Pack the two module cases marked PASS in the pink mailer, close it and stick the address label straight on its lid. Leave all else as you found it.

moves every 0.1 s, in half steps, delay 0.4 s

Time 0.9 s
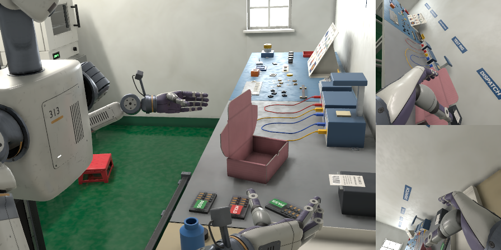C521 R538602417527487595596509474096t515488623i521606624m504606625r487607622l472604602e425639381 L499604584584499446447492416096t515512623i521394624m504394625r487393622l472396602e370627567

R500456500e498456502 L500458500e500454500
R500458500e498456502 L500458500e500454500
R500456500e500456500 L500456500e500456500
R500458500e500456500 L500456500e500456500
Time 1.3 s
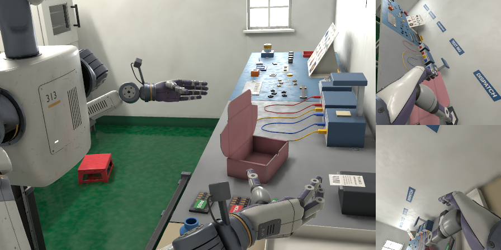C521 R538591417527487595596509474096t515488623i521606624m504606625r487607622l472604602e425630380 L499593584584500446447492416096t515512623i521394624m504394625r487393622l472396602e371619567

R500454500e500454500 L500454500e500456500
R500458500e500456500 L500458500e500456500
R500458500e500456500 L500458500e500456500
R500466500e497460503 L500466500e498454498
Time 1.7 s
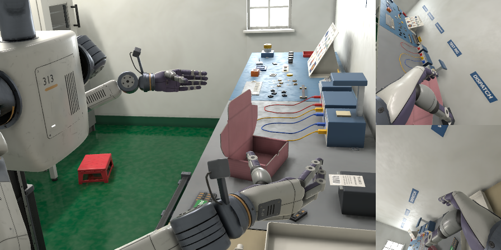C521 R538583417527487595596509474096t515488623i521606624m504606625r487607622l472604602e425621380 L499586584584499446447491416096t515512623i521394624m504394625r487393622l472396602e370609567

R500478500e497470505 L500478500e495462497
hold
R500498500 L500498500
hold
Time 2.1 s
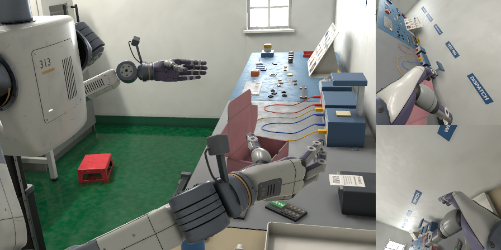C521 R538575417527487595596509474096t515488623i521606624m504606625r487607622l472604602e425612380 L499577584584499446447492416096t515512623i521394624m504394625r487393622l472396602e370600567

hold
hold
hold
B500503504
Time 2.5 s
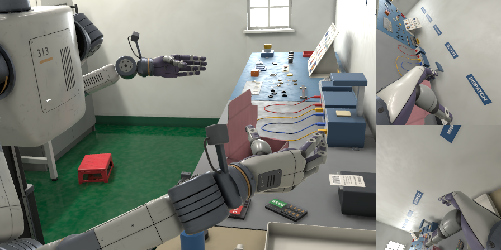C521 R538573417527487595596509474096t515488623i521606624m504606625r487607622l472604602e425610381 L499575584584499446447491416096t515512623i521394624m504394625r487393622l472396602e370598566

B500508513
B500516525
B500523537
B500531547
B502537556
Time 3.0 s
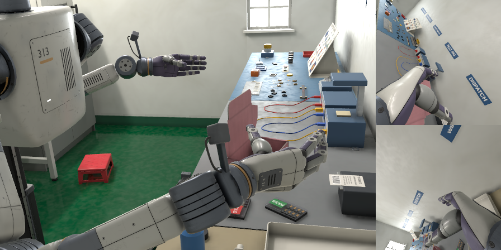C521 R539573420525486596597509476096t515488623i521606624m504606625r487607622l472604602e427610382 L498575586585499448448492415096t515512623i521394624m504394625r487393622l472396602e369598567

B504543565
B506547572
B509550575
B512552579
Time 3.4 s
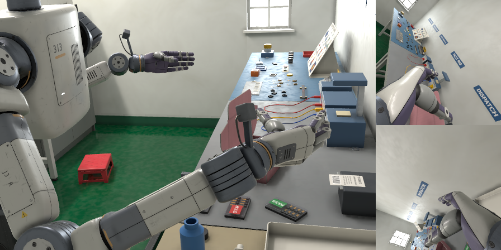C521 R548573452512486598599509489096t515488623i521606624m504606625r487607622l472604602e442610399 L486575611591499459459492409096t515512623i521394624m504394625r487393622l472396602e361598575

B516553581
B519551581
B521549580
B522544575
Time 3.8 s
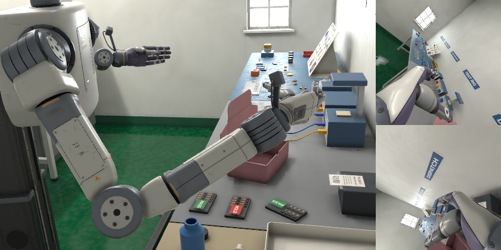C521 R560573515487486598599509514096t515488623i521606624m504606625r487607622l472604602e467610433 L460575654599500483483492402096t515512623i521394624m504394625r487393622l472396602e349598586

B523539569
B523535563
B521529555
B519523546
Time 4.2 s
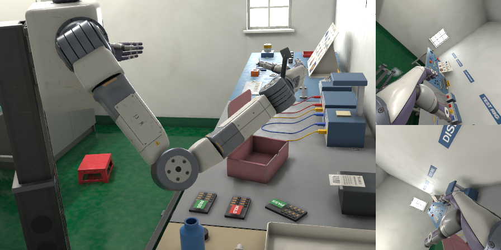C521 R562573566468487594594509534096t515488623i521606624m504606625r487607622l472604602e490610472 L437575682600500503503491400096t515512623i521394624m504394625r487393622l472396602e340598594

B515517536
B510511524
B505505512
hold
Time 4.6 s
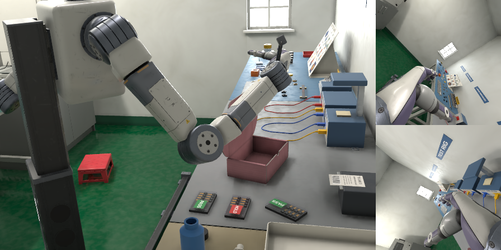C521 R559573610452487586586509550096t515488623i521606624m504606625r487607622l472604602e503610502 L414575702598500521521491403096t515512623i521394624m504394625r487393622l472396602e335598598

hold
hold
hold
hold
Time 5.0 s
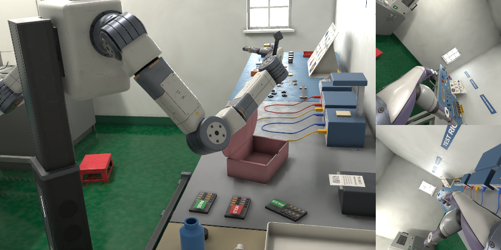C521 R558573617449487585585509552096t515488623i521606624m504606625r487607622l472604602e507610510 L410575704597499524524492403096t515512623i521394624m504394625r487393622l472396602e334598598

hold
hold
R502500498500500502500t500501500i500499500m500499500r500499500l500499500
R502504491504502507500t500512501i500488501m500488500r500488500l500491505
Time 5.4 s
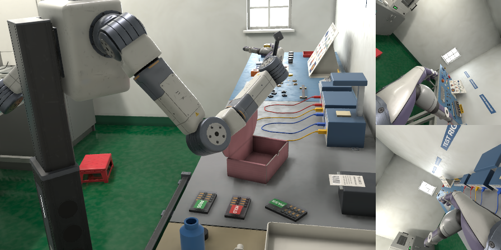C521 R558573617449487585585509552096t515488623i521606624m504606625r487607622l472604602e507610510 L410575704597499524524491403096t515512623i521394624m504394625r487393622l472396602e334598598

R504508483510504516500t500511501i500487501l500492504
R507514466520506532500t500514501i500487501m500488500r500489500
R510518453527508545500t500513500i500488500m500488500r500488500l501490504
R510524446531510554500t500513500i500489500m500488500r500488500l500487502
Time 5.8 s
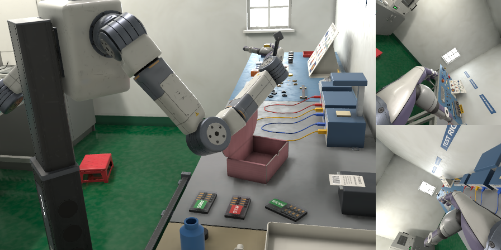C521 R558573616450485585585510552096t515491624i521602625m504603625r488603622l472602603e506610510 L410575704597499524524492403096t515512623i521394624m504394625r487393622l472396602e334598598

R510526444531510556500t500512500i500490500m500488500r500488500l500487501
R508528445532512558500t500511500i500489500m500488500r500488500l500490500
R506526447532512558500t500510500i500490500m500488500r500489500l500492499
R505526450532514560500t500503500i500494500m500495500r500495500l500496500
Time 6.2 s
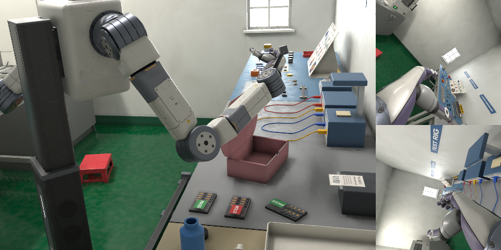C521 R561576606465454582582529550058t515510624i521583626m504585625r488585622l473584610e496616507 L410575704597499524524492403096t515512623i521394624m504394625r487393622l472396602e334598598

R503526452528514559500t500502500i500497500m500496500r500496500l500497500
R501522461518514551500t500499500i500498500m500499500
R501518467510514543500t500506499i500495499m500497499
R502514471507512537500t500503500i500499500m500499500
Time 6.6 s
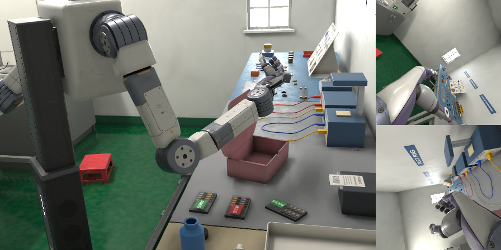C521 R563580597493431572572547552038t515520624i521573626m504573625r488574622l473575609e482622504 L410575704597499524524492403096t515512623i521394624m504394625r487393622l472396602e334598598

R499510478506510534500t500506499i500498499m500498499
R498510480505508530500t500499500i500502500m500501500
R501512475503510530500
R501514477503510530500
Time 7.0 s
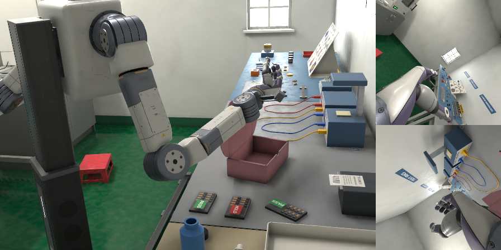C521 R564584588525428564557565550032t515523624i521569625m504571625r488572622l473574609e481618489 L410575704597499524524492403096t515512623i521394624m504394625r487393622l472396602e334598598

R501512479501512531500
R498516474503514540500
R498522466502518555500
R497526462504522563500
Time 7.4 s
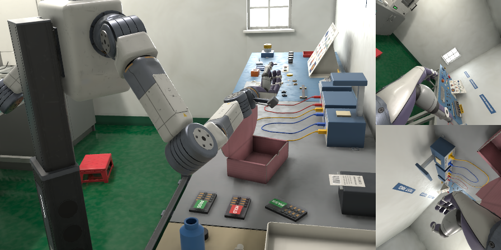C521 R565586584544433560546574549034t515522624i521571625m504572625r488572622l473574609e498599471 L410575704597499524524492403096t515512623i521394624m504394625r487393622l472396602e334598598

R498528464503522565500
R496530466501522566500
R499528467496524564500
R497530470490524564500
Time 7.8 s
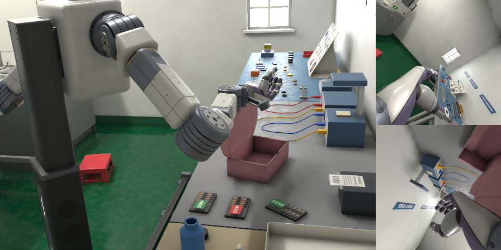C521 R565591578569450553526585546034t515522624i521571625m504572625r488572622l473574609e504587465 L410575704597499524524492403096t515512623i521394624m504394625r487393622l472396602e334598598

R498532472488524562500
R496534474488524564500
R497534476488524564500
R497534478488524564500
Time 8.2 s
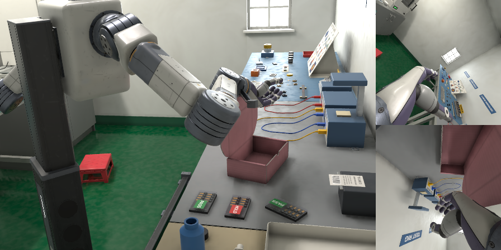C521 R566598570591488540494590542034t515522624i521571625m504572625r488572622l473574609e510578464 L410575704597499524524492403096t515512623i521394624m504394625r487393622l472396602e334598598

R498536480486524563500
R498540480486522565500
R496542482486522565500
R498544484486522565500
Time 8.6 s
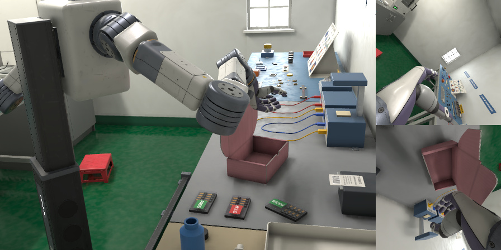C521 R565608564591537521458582538034t515522624i521571625m504572625r488572622l473574609e516575468 L410575704597499524524492403096t515512623i521394624m504394625r487393622l472396602e334598598

R497546486484520565500
R495548489484518565500
R495552489484516563500
R496554491484516563500
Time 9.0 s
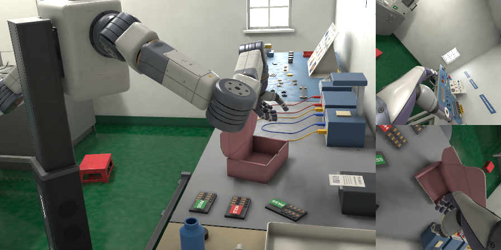C521 R564616560571570506434564539034t515522624i521571625m504572625r488572622l473574609e521578476 L410575704597499524524492403096t515512623i521394624m504394625r487393622l472396602e334598598

R496556491484516563500
R496556493485516561500
R495556495484516557500
R495544497487512542500e515500556
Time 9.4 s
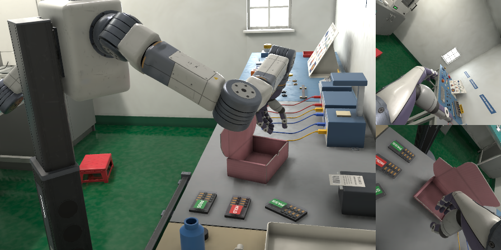C521 R561628557533594490416534542034t515522624i521571625m504572625r488572622l473574609e525582488 L410575704597499524524492403096t515512623i521394624m504394625r487393622l472396602e334598598

R498530498492508527500
R501514496497504513500
hold
hold
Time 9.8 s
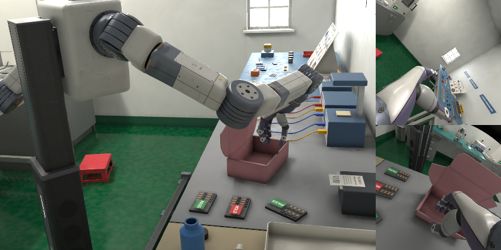C521 R559638556493598479413504549034t515522624i521571625m504572625r488572622l473574609e528585502 L410575704597499524524492403096t515512623i521394624m504394625r487393622l472396602e334598598

hold
hold
R500508500t500504500i500496500m500496500r500495500l500496500
R500518500
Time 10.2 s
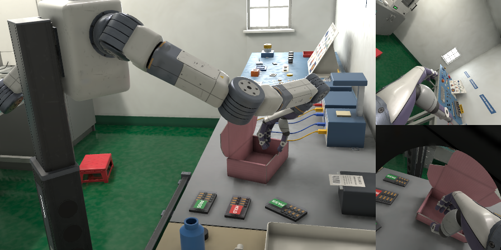C521 R558640555487597478414500550034t515522624i521571625m504572625r488572622l473574609e528584505 L410575704597499524524492403096t515512623i521394624m504394625r487393622l472396602e334598598

R498532498i500496500m500496500r500494500l500496500
R500540498t500503500i500496500m500496500r500496500l500495500
R499544496t500503500i500496500m500496500l500495500
R500540498t500503500m500496500
R498530498t500499500i501500500m500501500
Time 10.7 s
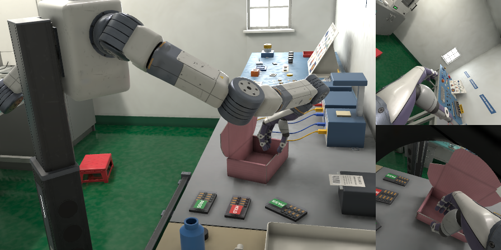C521 R558642555487597478414500550027t515525624i521568625m504568625r488567622l473571609e528585505 L410575704597499524524492403096t515512623i521394624m504394625r487393622l472396602e334598598

R500518500t500507498i500496499m500499499
R500510500t500502500i500499500m500499500
R500504500t500507499i499497499m500498500
Rt501513496i499494498m500496499
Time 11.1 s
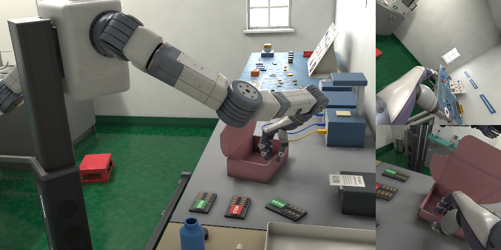C521 R558651555487597478414500550020t515528624i521564625m504564625r488564622l473566609e527588508 L410575704597499524524492403096t515512623i521394624m504394625r487393622l472396602e334598598

Rt500498501i500502501m500501501
Rm500501501
Ri501500502m500497501r500495500l500495500
Ri500495500m500495500
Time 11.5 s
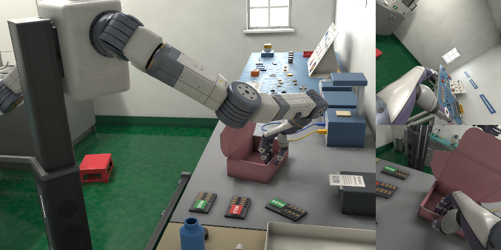C521 R558652555487597478414500550010t516536623i521560624m504562624r488564622l473566609e527588508 L410575704597499524524492403096t515512623i521394624m504394625r487393622l472396602e334598598

Ri500494500m500495500r500494500l500495500
Ri500493500m500495500r500494500l500495500
Ri500494500m500495500r500494500l500495500
Ri500494499m500495500r500494500l500494500
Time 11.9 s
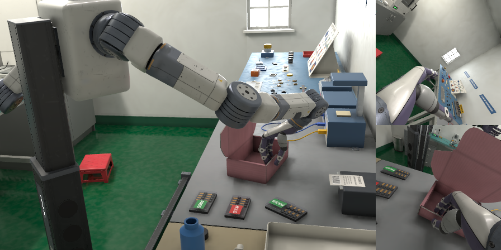C521 R558652555487597478414500550016t515531624i521561626m504561625r488562622l473563609e527588508 L410575704597499524524492403096t515512623i521394624m504394625r487393622l472396602e334598598

Rt500501500i500497499r500494500l500494500
Rt500506499i500496499m500500499r500495500l500494500
Rt501512497i499494498m500499498r500499499l500499500
Rt501516495i499492497m500497498r500500499
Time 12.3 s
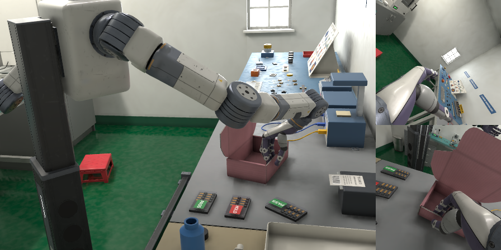C521 R558652555487597478414500550009t515530624i521554626m504555626r488555622l473557609e527588508 L410575704597499524524492403096t515512623i521394624m504394625r487393622l472396602e334598598

Rt501513496r500497499l500498500
Rt501511497i500493497r501497499
R498500500500502500500i499492497
R494500501500506500500m500498500r501496498
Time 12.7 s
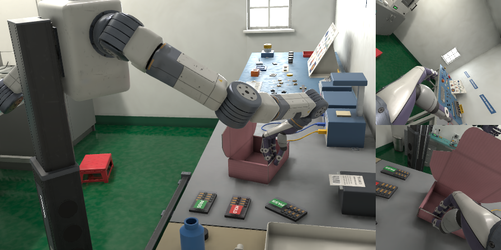C521 R558652555487597478414500550001t516535624i521550625m504553624r487551622l472552610e527588508 L410575704597499524524492403096t515512623i521394624m504394625r487393622l472396602e334598598

R490500500500514500500r500497499l501498499
R484500502500522500500t501512496r500498499
R476500503500530500500
R471500507500536500500
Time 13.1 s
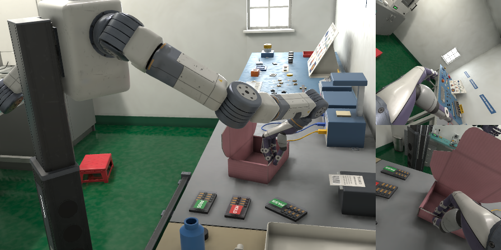C521 R558652555487597478414500552000t515536624i520549625m504551624r488550622l472550610e526588507 L410575704597499524524492403096t515512623i521394624m504394625r487393622l472396602e334598598

R467500508500538500500
R467500510500540500500
R467500510500540500500e475504444
R466500512500540500500
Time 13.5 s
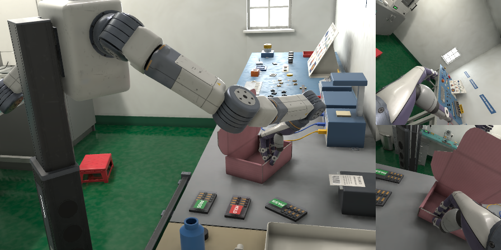C521 R554652555484597480423500564000t515536624i520549625m504550624r488550621l473549609e523591499 L410575704597499524524492403096t515512623i521394624m504394625r487393622l472396602e334598598

R466500514500540500500
R467500518502540502500
R468500520502540500500
R468500520500540500500
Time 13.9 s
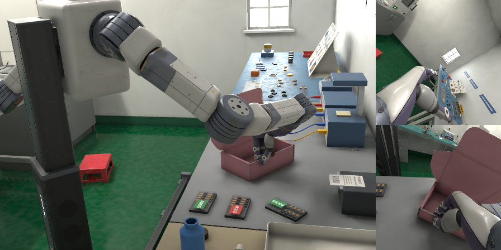C521 R547652557479597485444501583000t515536624i520549625m504550624r488549621l473549609e518592489 L410575704597499524524492403096t515512623i521394624m504394625r487393622l472396602e334598598

R468500524500540500500
R468500524500542500500
R471500527502542500500m500498499r500499500
R471500527502540500500
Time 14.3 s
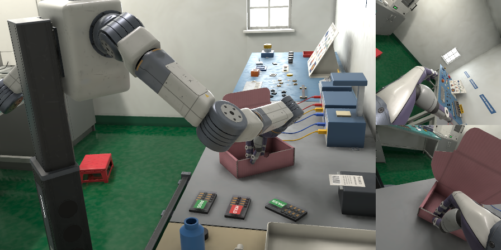C521 R539652562475597492472500596000t515536624i520549625m504550624r488550621l473549609e512593480 L410575704597499524524492403096t515512623i521394624m504394625r487393622l472396602e334598598

R472500529500540500500
R472500531500540500500
R475500534500540500500
R477500534500540500500
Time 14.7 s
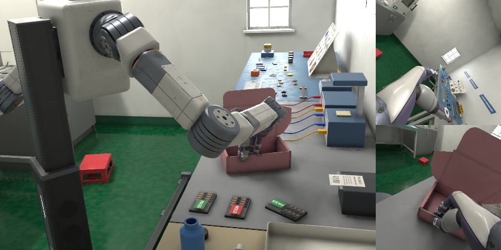C521 R533652567474597500500500600000t515536624i520549625m504550624r487550622l473549609e507593474 L410575704597499524524492403096t515512623i521394624m504394625r487393622l472396602e334598598

R477500536500542502500
R480500537500542500500
R482500537500540500500
R482500539500540500500
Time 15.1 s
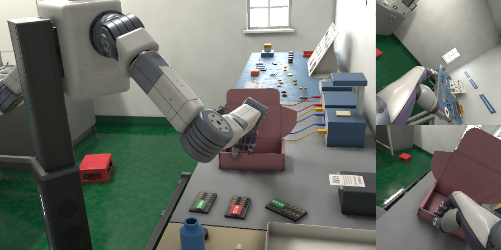C521 R528652574475597507527500596000t515536624i520549625m504550624r487550622l473549609e503596473 L410575704597499524524492403096t515512623i521394624m504394625r487393622l472396602e334598598

R484500538500542500500
R487500540500542500500
R491500541500540500500
R491500541500540500500
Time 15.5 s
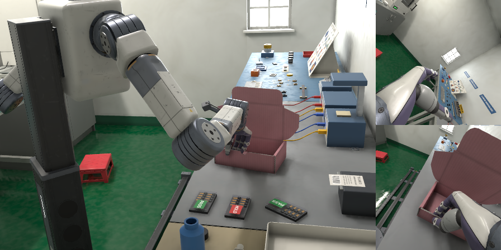C521 R525652582478597514553500585000t515536624i520549625m504550624r487550622l473549609e497603476 L410575704597499524524492403096t515512623i521394624m504394625r487393622l472396602e334598598

R493500541500540500500
R495500540500540498500t500512496i500493497m501498498l499500500
R496500538500538498500
R497500533498534500500
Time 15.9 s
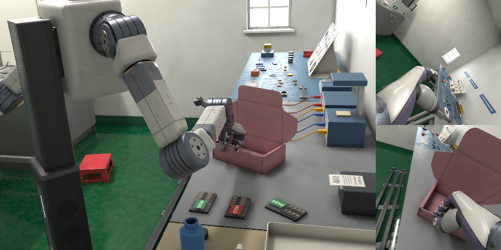C521 R522652591482596520575500567000t515536624i520549625m504550624r487550622l473549609e487614486 L410575704597499524524492403096t515512623i521394624m504394625r487393622l472396602e334598598

R498500527498526500500
R500500518500518500500
R500500510
R501500504500504500500
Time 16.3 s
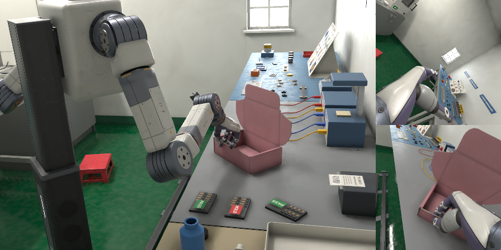C521 R522652598488597523589500545000t515536624i521549625m505550623r487550622l472549609e478622498 L410575704597499524524492403096t515512623i521394624m504394625r487393622l472396602e334598598

hold
hold
Rl501499500
Rt500509497i500495498m500499499
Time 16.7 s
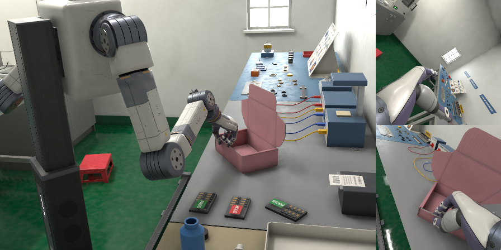C521 R522652601490597524593500537000t515536624i521549625m505550623r487550622l472549609e475624503 L410575704597499524524492403096t515512623i521394624m504394625r487393622l472396602e334598598

Rt500503499i500498499m500499500r500499500l500499500
Rt500499500i500501500m500501500r500501500l499502500
Rt500497500i500503500m500503500r500504500l498504501
Rt500495500i500507501m500506500r500506500l499505500
Rt500486500i500517500m500515501r500516500l499518500
Rt500489500i500514500m500515501l500522500
Rt500495500i500512499m500512501r501509499l501515500
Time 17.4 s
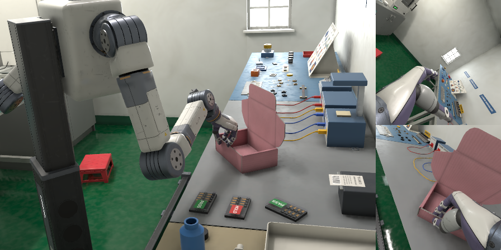C521 R522652601490597524593500537002t515534624i521551625m505551623r487551622l472550610e475624504 L410575704597499524524492403096t515512623i521394624m504394625r487393622l472396602e334598598

Ri500505500r500507500l501506499
Rm499502501r500504500l501501499
hold
R500490500
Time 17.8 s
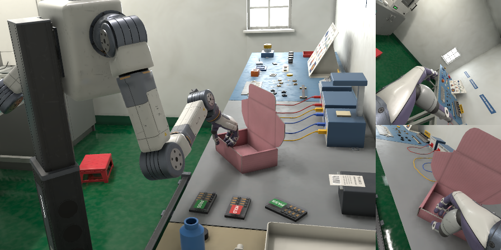C521 R522652601490597524593500537028t515523624i521565625m505566624r487565622l471569610e475624503 L410575704597499524524492403096t515512623i521394624m504394625r487393622l472396602e334598598

R500478500
R500462500
R500452500
R500454500
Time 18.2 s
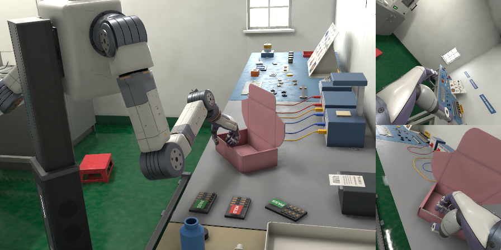C521 R522652601490597524593500537030t515524624i521569625m504569625r488569622l472572609e475624504 L410575704597499524524492403096t515512623i521394624m504394625r487393622l472396602e334598598

R500466500
R500484500
hold
R500500500
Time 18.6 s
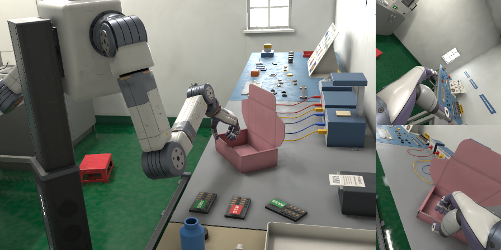C521 R522643601490596524593500537030t515524624i521569625m504569625r488570622l473572609e477623505 L410575704597499524524492403096t515512623i521394624m504394625r487393622l472396602e334598598

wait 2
Rt500499501i500502501
Rt500492502i499511502m501491494r500495498l500499500
Rt500479502i497524502m501478477r501479485l503486496
Rt500471500i495530499m502477462r502472467l507469479
Rt500473497i497523496m500486462r502477453l506469461
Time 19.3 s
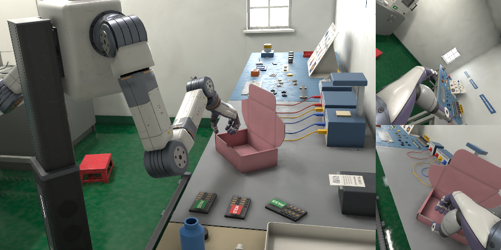C521 R522641601490597524593500537030t515524624i521569625m504569625r488570622l473572609e478623506 L410575704597499524524492403096t515512623i521394624m504394625r487393622l472396602e334598598

Rt500483497i496515496m500494475r501492463l503484460
Rm501498489r501499479l500497472
Rm501499494l500500491
Rm501500496r500500498l501500498
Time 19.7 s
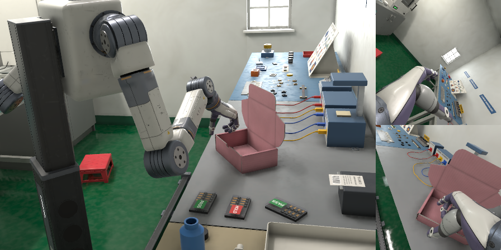C521 R522641601490597524593500537065t515493624i517601625m505544584r490539580l479539579e478623506 L410575704597499524524492403096t515512623i521394624m504394625r487393622l472396602e334598598

Rr500500498l501500498
R503500493500498500500t500509501i499495501l500501497
R510498479502496502500
R518496455505494503500i500492501e514484444
